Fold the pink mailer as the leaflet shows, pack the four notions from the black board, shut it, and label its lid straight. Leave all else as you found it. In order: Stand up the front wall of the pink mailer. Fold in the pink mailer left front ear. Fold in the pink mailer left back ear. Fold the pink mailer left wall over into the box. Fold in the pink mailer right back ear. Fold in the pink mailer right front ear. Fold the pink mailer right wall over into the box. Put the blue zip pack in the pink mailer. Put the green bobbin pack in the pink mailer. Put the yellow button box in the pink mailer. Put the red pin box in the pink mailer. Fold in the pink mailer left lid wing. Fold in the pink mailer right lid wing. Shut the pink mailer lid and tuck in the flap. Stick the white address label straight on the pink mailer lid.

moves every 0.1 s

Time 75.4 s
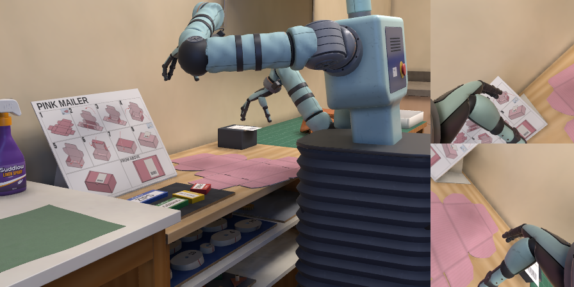C510 R533567744500600500411500546080t513490603i518589604m503590605e596575706 L474526682500600500589500454081t513510603i518411604m503410605e488507601

R501499500 L501498500
Lt500501500i500498500
Lt500507497i500492496m500495498
Lt500513493i500486493m500489494
Lt499517489i500482488m500482489
Lt500515488i500485489m500487490
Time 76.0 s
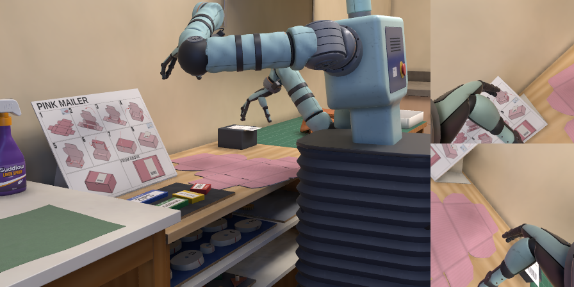C510 R533567744500600500411500546080t513490603i518589604m503590605e596575706 L474526682500600500589500454081t513522598i518400599m503401600e488507601

Li500490491m500491492
Lt500505495i500493493m500494494
Lt500502498m500496497
Li500499497
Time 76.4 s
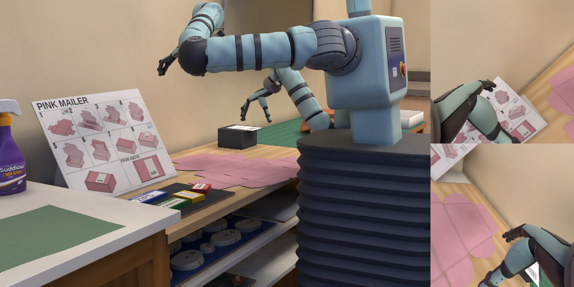C510 R533567744500600500411500546080t513490603i518589604m503590605e596575706 L474526682500600500589500454081t512531589i518390591m503391592e488507601

Rt500499500i500502500 Li500500499
Rt500493497i500508496m500505498
Rt499487493i500515491m500512493
Rt500483489i500521486m500516490
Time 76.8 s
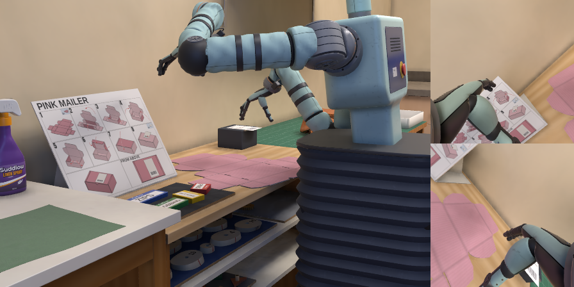C510 R533567744500600500411500546080t512481599i518596601m503597602e596575706 L474526682500600500589500454081t512531589i518390590m503390591e488507601

Rt499485488i500516488m500516488
Ri500511490m500511491
Ri500506493
Rt501498498i500502497
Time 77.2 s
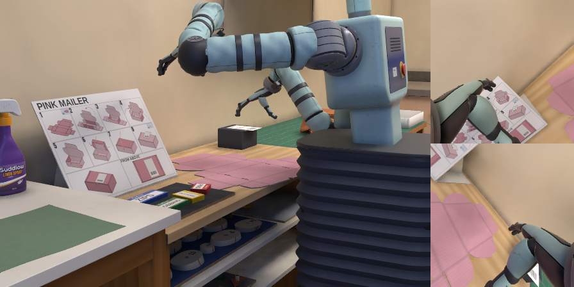C510 R533567744500600500411500546080t511469589i518611589m503610591e596575706 L474526682500600500589500454081t512531589i518390590m503390591e488507601

hold
R501498500e505502512
Re513503530
Re518502543 L502499500
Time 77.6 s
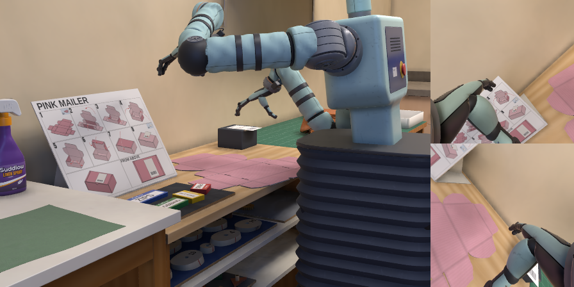C510 R533567744500600501411500546080t513469589i518610589m503610591e599576712 L474526682500600500589500454081t512531589i518390590m503390591e488507601

Re519499548
Re519494551
Re519488553
Re518482554
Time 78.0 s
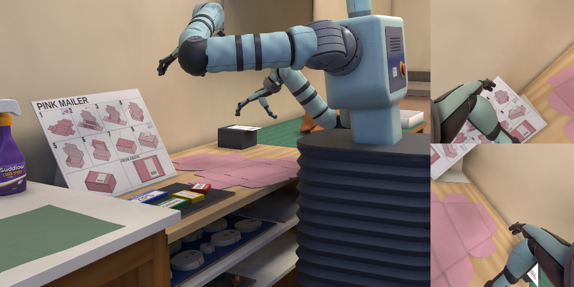C510 R533567744500600501411500547080t513469589i518610589m503610591e607574734 L474527683500600500589500454081t512531589i518390590m503390591e488507601

R501498499e516476554
Re514470554
Re511465552
Re508460547
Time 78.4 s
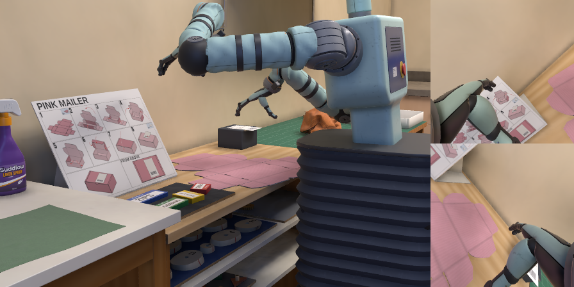C510 R533567744500600501411500546080t513469589i518610589m503610591e613561757 L474527683500600500589500454081t512531589i518390590m503390591e488507601

R499499499497500497500t500503503i500496503m500497503e499459540 L500503497500501500500t500497503i500503503m500503503
R491500494491502487500t500509507i500491507m500491507e473466525 L497520489498506497500t500491507i500509507m500509507
R485500490487503479500t500511509i500488509m500488509e456474511 L493537482495510494500t500489509i500512509m500512509
R488498492491501485500t500510507i500488508m500488508e470484503 L490543479495512494500t500490507i500513509m500513509
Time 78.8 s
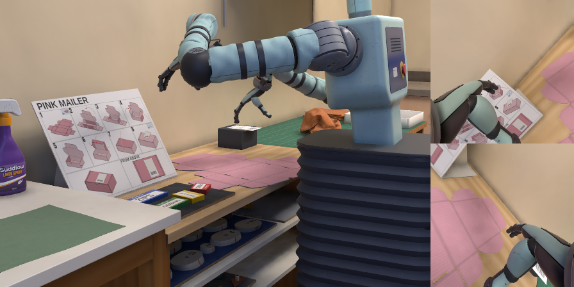C510 R530568741521597488415524548080t513477596i518601597m503601598e603546769 L472538678506600495583492445081t512523596i518399597m503399598e490514597

R496497497497500495500i500488508m500488508e490495500 L491544478495512494500i500512508m500512508
Rt500504502i500489506m500489506 L493544478494512494500t500496502i500511506m500508504
Rt500504502i500496503m500495503 L494543479495512494500t500496502i500506504m500506503
Rt500505503i500496503m500496502 L493544480495512493500t500495503i500504502m500504502
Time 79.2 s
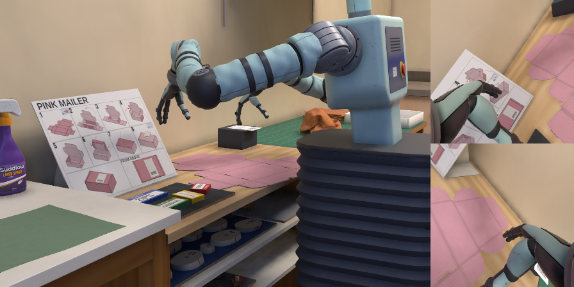C510 R530567741523597487416526547080t513483600i518591603m503591605e601545769 L469556669513598486572481433081t512517600i518410604m503408604e494526588

Rt500507503 L492540482495511494500t500493504m500503501
Rt500502501i500495502m500497501 L495523489497506497500t500498500i500505501
Rt500515503i500487504m500492501 Lt500484503i500513503m500508501
Rt500502501i500501500m500500499 Lt500498501i500499500m500499500
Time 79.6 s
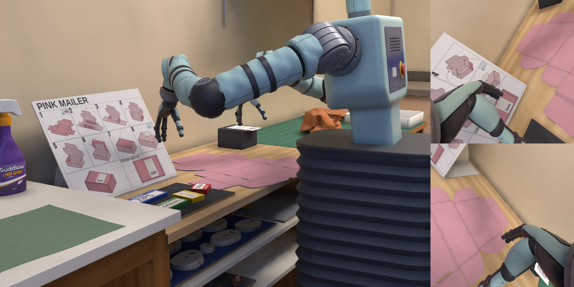C510 R529567741523597487416526547079t513492603i518583606m503586606e601545769 L467567664517597480563474427078t512507603i518418606m503414606e496531586

Rt500509502i500495501m500497500 Lt500499501m500499500
Rt500496500i500506498m500504500
hold
R501498499i500507498m500503500 L501498500
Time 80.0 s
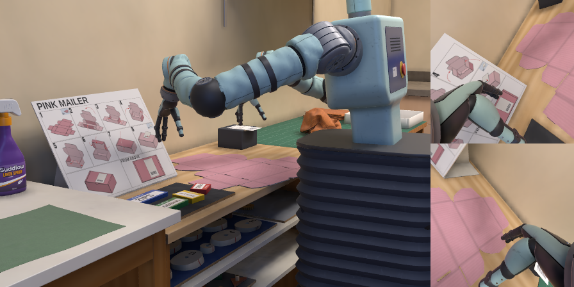C510 R529567741523597487416526547080t512491604i518584606m503588606e601545769 L467567664517597480563474427081t512509603i518412605m503411605e496531586

R501497499 L502497500t500501500
hold
L501498499
hold
hold
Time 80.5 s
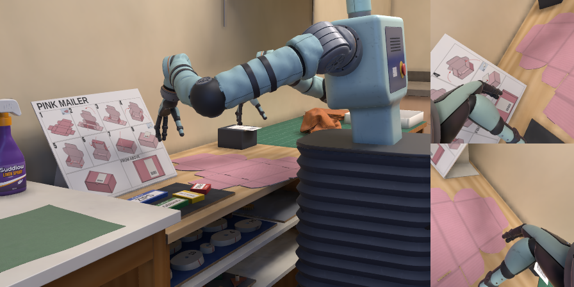C510 R529567741523597487416526547080t513490604i518588605m503589606e601545769 L467567664517597480563474427081t512510603i518412605m503411605e496530585

B495499499
B483498495
R504497499 B469497490
B457496486
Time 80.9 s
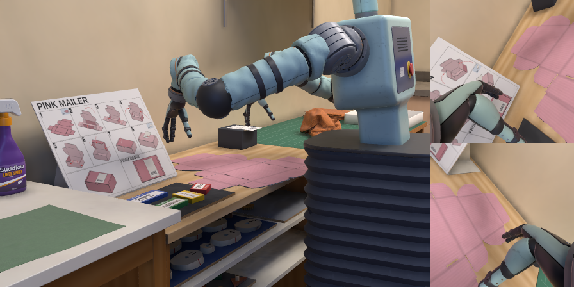C510 R536568740523596487417527548080t513490604i518588605m503589606e610544767 L473568664517596480562474426081t512510603i518412605m503411605e502530584

B449495484
B447495484
B452496486
B462496488
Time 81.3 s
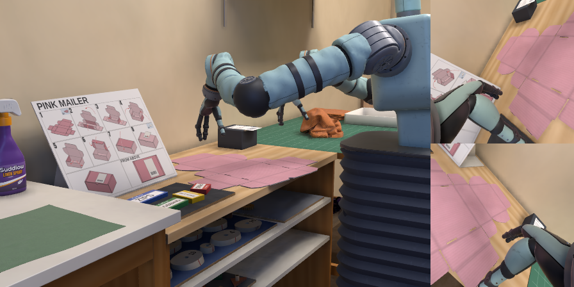C510 R566566733521597486419525553080t513490604i518588605m503589606e636544758 L499566660515597479558475423081t512510603i518412605m503411605e520530581

B475497492
hold
hold
hold
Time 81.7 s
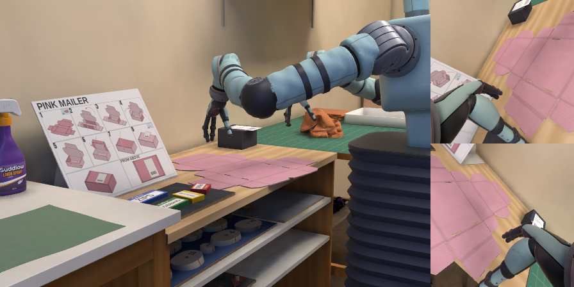C510 R570567732522597485420526553080t513490604i518588605m503589606e643545755 L501567660515597479557474422081t512510603i518412605m503411605e525531580

hold
hold
hold
hold
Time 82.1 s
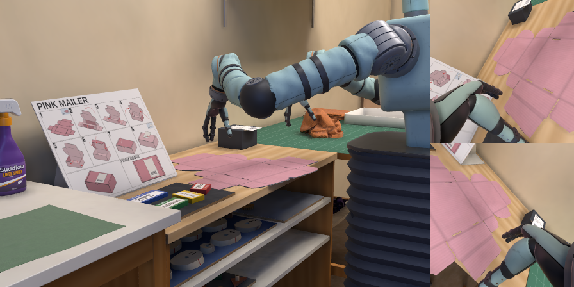C510 R570567732521597486419526553080t513490604i518588605m503589606e643544755 L502567660515597479558474422081t512510603i518412605m503411605e525530580

hold
R498503502 L498503502
R490521508 L491522509
R482541515 L483542516
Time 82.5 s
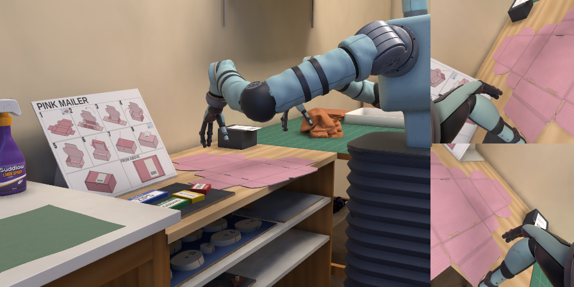C510 R566574734522596485420526553080t513490604i518588605m503589606e643547753 L498574663516597479557474422081t512510603i518412605m503411605e525533582

R479550519 L480550519
R480549518 L481549518
R488542511 L489542511
R496532503 L498533504
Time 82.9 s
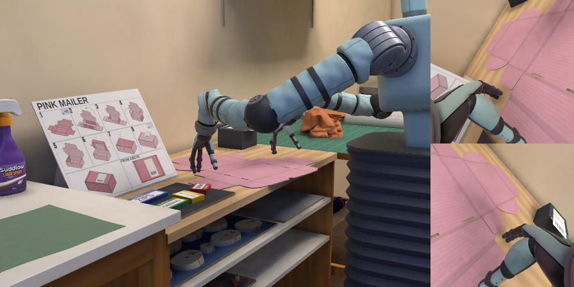C510 R559593741523596485420527553080t513490604i518588604m503589606e642555746 L491593669516596479557473423081t512510603i518412605m503411605e529541593

R500517499 L501518500
hold
R501501499 L501501499500500500500m500499500
hold
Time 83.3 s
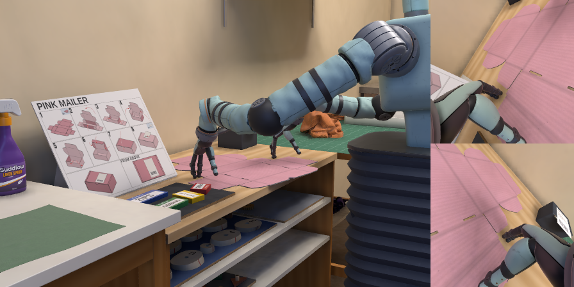C510 R559597741521597486419525554080t513490604i518588604m503590605e642557744 L492597670515597480557475422081t512510603i518412605m503411605e530543594

R500501500m500499500
R501503500 L501503499
R501505500 L501505499
Lm500498501
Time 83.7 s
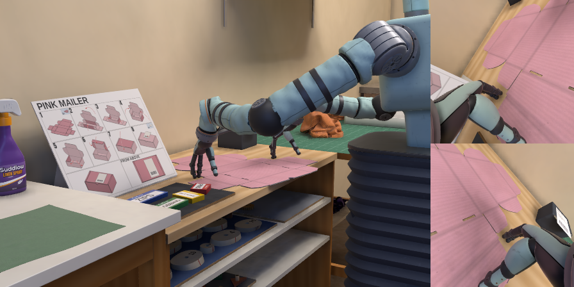C510 R559597741520597486419524554080t513490603i518588604m503589604e642557744 L492597670514597480558476422081t512510603i518412605m503412605e530544594

hold
Rm501500501 Lm501498501
Lm501497501
R501503498 L502504499
R501501492 L508502498
R502499486m501501502 L515500497m501496500
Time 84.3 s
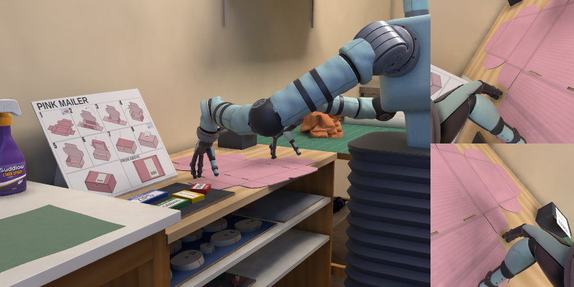C510 R559597740520597487419524554080t513490603i518588604m503590604e642557744 L493597670514597481558476422081t512510603i518412605m502410605e531544593

R506499487499498498500 L520500494498499498500
R510499491499497498500 L522500491499498498500
R512500494498496499500m501496501 L522500489499497498500m502502501
R512500498499495499500m501495501 L523500489499496499500m502504501
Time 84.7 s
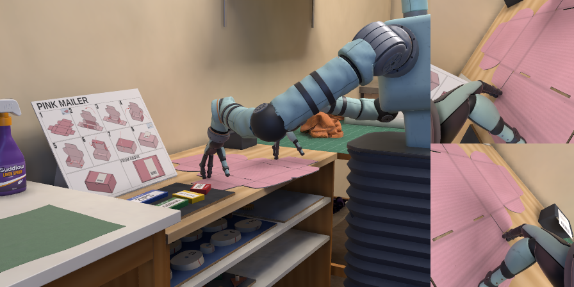C510 R562597736521597487417525551080t513490603i518589604m504593605e645558744 L501597667515597481560476424081t512510603i518412605m504406605e532546587

R512500501499495499500m500494501 L524500490499495499500m501505501
R512500503499494499500m500495501 L524500492499495498500
R512500505499494499500m500495501 L525500494499495499500m500505501
R511500506499495499500 L525500496499494499500
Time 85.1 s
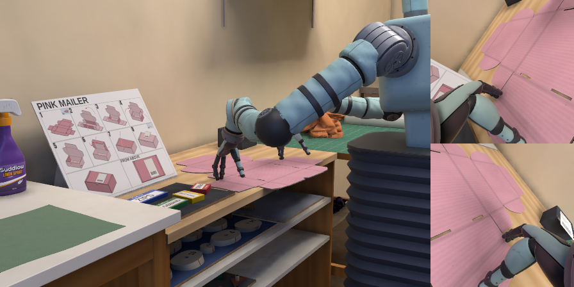C510 R567597737522597489413525543080t513490603i518588604m504589606e650557746 L511597664517597482566476429081t512510603i518412605m504410605e534548582

R511500508500495499500m499497500 L524500498499495499500
R510500509500496499500 L522500500499496499500
R509500509500497499500 L520500501499496499500m500502500
R507500508499497499500m499500500 L516500501499497499500
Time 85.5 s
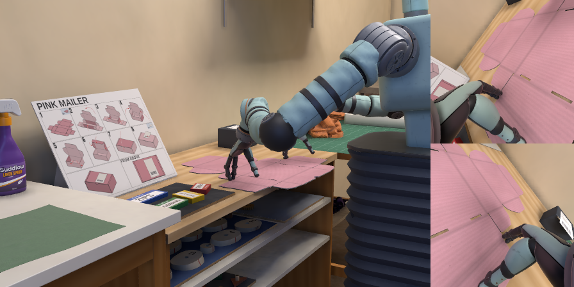C510 R571597741523597490411525538080t513490603i517588604m504586606e654556748 L520597664518597483571475434081t512510603i518412605m504412605e536551581

R504500505 L510500501
R502500501500499500500m499501500
R501500500m499502500 L502500500500500499500i501498499
Ri501501500 L501500499m500500501
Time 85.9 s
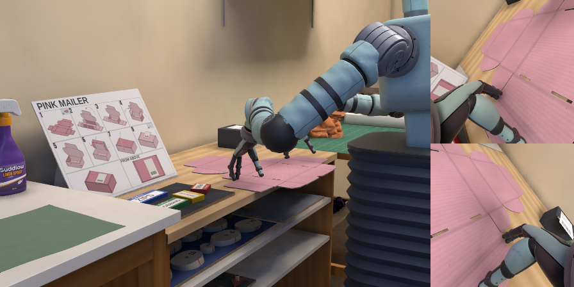C510 R571597742523597490410525536080t513490603i517588604m503586606e656555749 L523597664519597483572475435081t512510603i517412605m503412605e537551582

R500498500t500497499i501503499m500506499 L500499499t500502499i501495498m501497500
R498488504t500492496i501510494m500513494 L494490499t500509496i501486493m501490496
R497478504500499500500t498490495i501513491m500513493 L486481499500501500500t502513493i501481488m501487493
R500483487501497504500i500509494m500508495 L482483499503506501500t500516490i500482487m500481487
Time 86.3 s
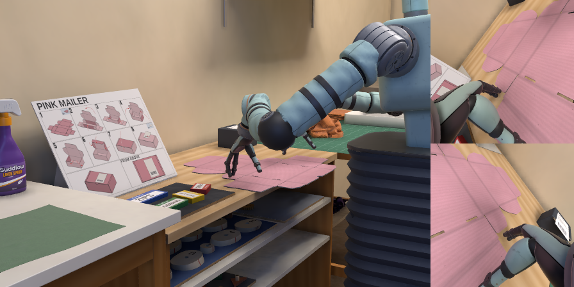C510 R571593744524597490410525535080t512483601i518596601m503597601e654553750 L519593664519597483572475435081t513517601i518403601m504405602e535549582

R505495468502494508500t499496497i500503497 L482490498506511502500t499514489i499486488m499487490
R510504453503491510500t500499499 L483496498509516503500t499509491i499493493m499490491
R512508446504490511500t502499499m500499500 L483501499511519504500m500495496
R512510443503489512500 L481504499512520505500
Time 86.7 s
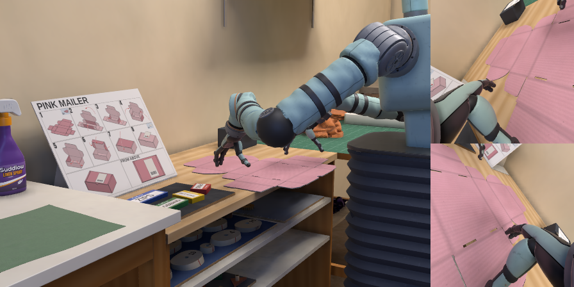C510 R574594726510599497404510525080t512481599i518599598m503600599e661559744 L511591664512599491555486418081t512530590i518390590m503390591e535547576

R511510447502490511500 L481504499512521505500t500501499
R507506468501494507500 L481504499512521504500
L481504499512521504500
L481504499512520505500
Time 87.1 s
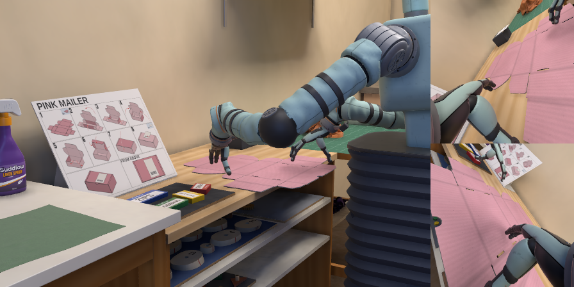C510 R576597711499600500401499515080t513480598i518599598m503599599e667565738 L502594664505600507526505404081t512531589i518390589m504389591e535546573

R501499500500500500500 L481504500512520505500
L481504499512520505500
L483503499511519505500
R501499500 L490501500507512503500
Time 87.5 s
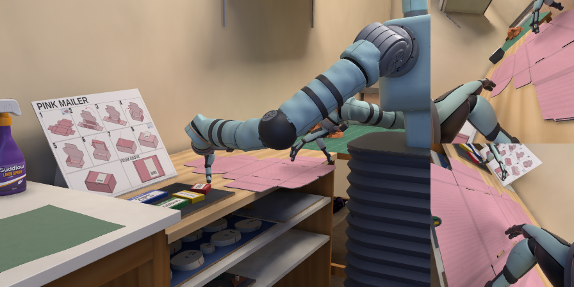C510 R576597711499600500401499515080t513480598i518599598m503599599e667565738 L493596664503597524496524403081t512531589i518390589m504389591e536549577

hold
L501498500500501501500
hold
hold
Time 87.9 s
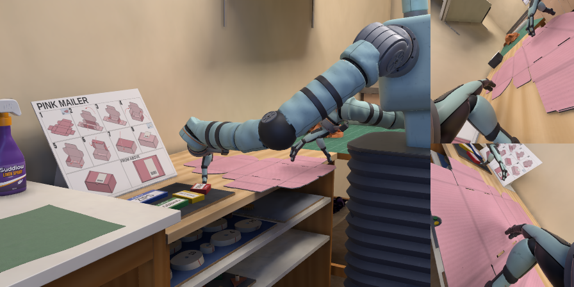C510 R576597711499600500401499515080t513480598i518599598m503599599e667565738 L492596665503597526492526404081t512531589i518390589m504389591e536549579

R500509496500501502500
R499518493501501505500
R500513494505501509500
R502506497509501513500
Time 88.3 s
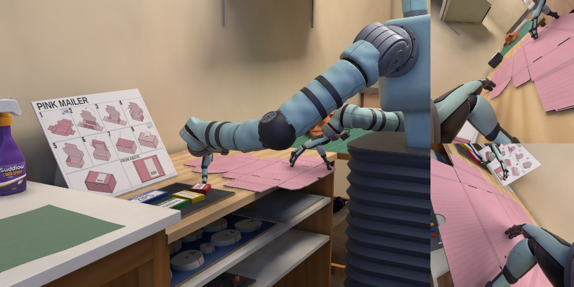C510 R575602709492600503402491516080t512479598i518599598m503599599e670567734 L492596665502597525492526404081t512531589i518390589m504389591e535549579

R503503498510500516500
R503503499510500516500t501501500 L501499502
R503503499510500515500 L499501515498504500500
R502503499510500516500 L497503528497509501500
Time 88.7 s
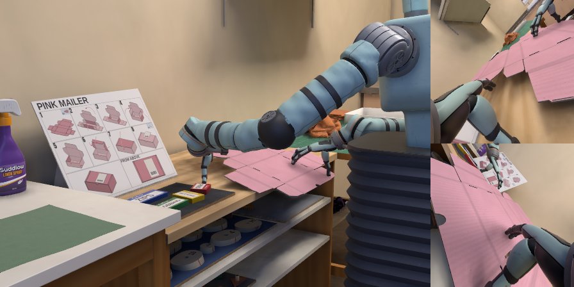C510 R576603709469594518407467514080t513480598i518599598m503599599e680568727 L492596667503597524489525404081t512531589i518390589m504389591e534549583

R502504500510500516500 L503503536496510501500
R502503499510500515500 L509501539495509501500
R502502499506500509500t501500500 L514500540496509501500
R501500499501500502500 L515499536499508501500
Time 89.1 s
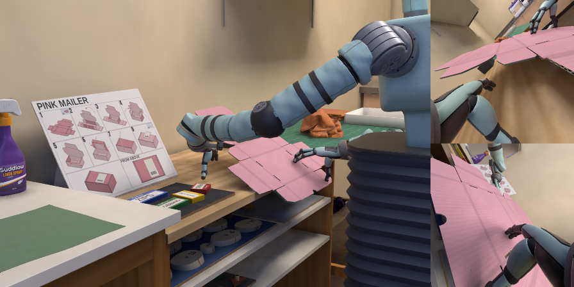C510 R576604709452583529415448508080t513480598i518599598m503599599e686570719 L495598684506598518474519405081t512531589i518390589m504389591e532545603

R499497501496500494500 L512495522505506499500
R499496501492500487500 L508491508512503497500
R499496500490500484500t501500501e480496522 L506489501515502495500
R498496500490500482500m500499501 L506489499515502495500
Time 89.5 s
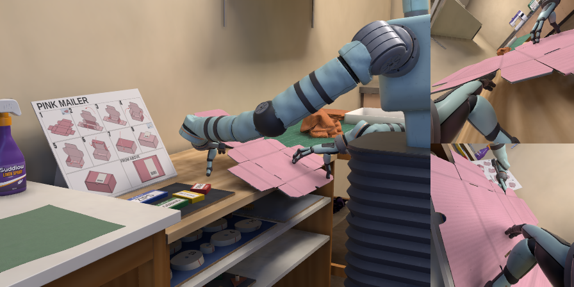C510 R576603709465592520408463513080t514480598i518599598m503600598e681569725 L499595691511594531469533411081t512531589i518390589m504389591e534547607

R498498502489500481500t499501501m500501500 L510487497514503495500
R497500502489501480500t499505502i499497502m500499501 L514484494511503496500
R497503502489501478500t499510504i499493503m500497502 L520480489507504498500
R497504502489500477500t500514505i499490504m500494503e466499511 L525478483503505499500
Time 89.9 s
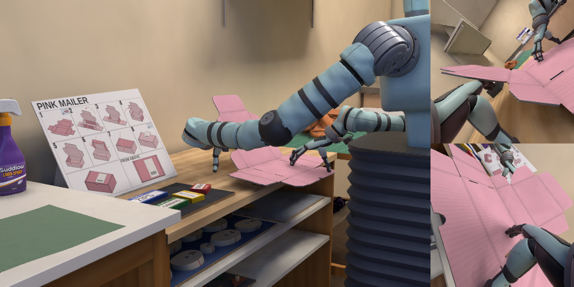C510 R576602709492600505402491517080t513482599i518599599m504602597e671569730 L505588688518587546467549419081t512531589i517390590m504389591e537552599

R498504502493500484500 L530482480501507499500
R501505501497500492500 L533487479500508499500
Rt500507501i499492503 L534493478500508499500
Rt500505501 L535499478501508499500
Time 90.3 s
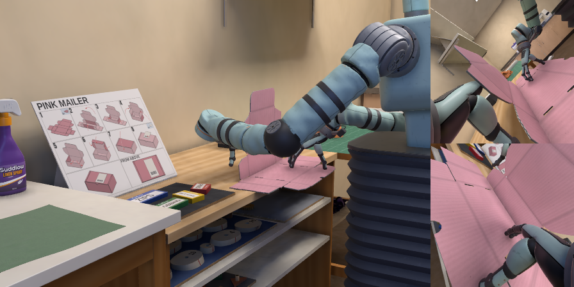C510 R575601709502600499401502516080t513492603i518597599m504600597e665568732 L520583679523587544459549423081t512531589i517390589m504389591e540555585

L534507478501507499500
Rt500499500i500494503 L532513479500506499500
Rt500496499i500496502m500496503 L531518480i502500501
Rt500493498i500498501 L525519482
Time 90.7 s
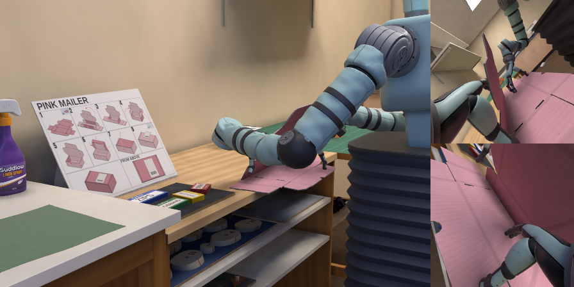C510 R575601709502600499401502516080t513493603i518597600m504600597e665568732 L534588670526587542454550426081t512531589i516389588m504389591e547560574

Rt500493497i500499500m500497502 L500502485499500500500i503501502
Rt500493497 L476483487498499501500i503502502
Rt500495498i500499500m500497503 L467477485497497501500
Rt500496498 L469480479497496501500
